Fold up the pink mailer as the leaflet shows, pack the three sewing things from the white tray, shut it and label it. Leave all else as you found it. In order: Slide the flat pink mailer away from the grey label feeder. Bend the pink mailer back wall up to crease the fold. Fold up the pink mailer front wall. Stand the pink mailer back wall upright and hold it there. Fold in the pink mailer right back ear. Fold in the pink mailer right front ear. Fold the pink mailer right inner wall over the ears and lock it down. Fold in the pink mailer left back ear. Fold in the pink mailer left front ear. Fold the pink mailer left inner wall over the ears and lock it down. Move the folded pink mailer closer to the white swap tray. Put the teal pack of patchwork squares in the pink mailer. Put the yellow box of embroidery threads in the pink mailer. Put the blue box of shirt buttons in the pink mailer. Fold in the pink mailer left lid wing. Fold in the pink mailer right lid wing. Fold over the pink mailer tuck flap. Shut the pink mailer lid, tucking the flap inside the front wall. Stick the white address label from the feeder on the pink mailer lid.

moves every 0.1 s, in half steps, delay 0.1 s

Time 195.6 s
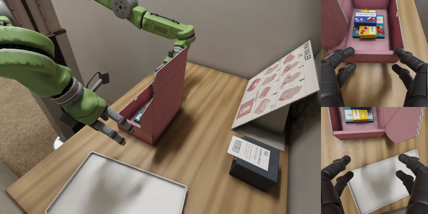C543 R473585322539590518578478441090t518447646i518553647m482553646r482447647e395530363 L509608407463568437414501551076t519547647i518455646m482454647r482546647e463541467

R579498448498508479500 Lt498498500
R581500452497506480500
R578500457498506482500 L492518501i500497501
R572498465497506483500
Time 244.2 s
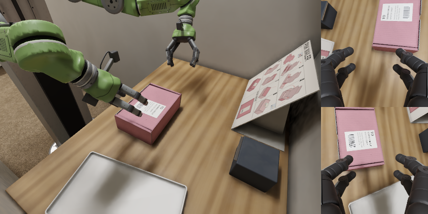C543 R480580344548580535577480439080t518452647i518548647m482548647r482452647e386536366 L525581410494580441409520537079t518548647i518452647m482452647r482548647e453534460

hold
hold
hold
hold
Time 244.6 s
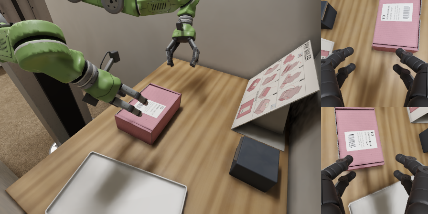C543 R480580344548580535577480439080t518452647i518548647m482548647r482452647e386536366 L525581410494580441409520537079t518548647i518452647m482452647r482548647e453534460

hold
hold
hold
hold
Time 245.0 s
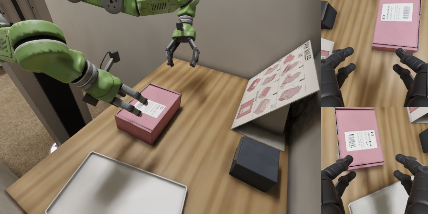C543 R480580344548580535577480439080t518452647i518548647m482548647r482452647e386536366 L525581410494580441409520537079t518548647i518452647m482452647r482548647e453534460

done
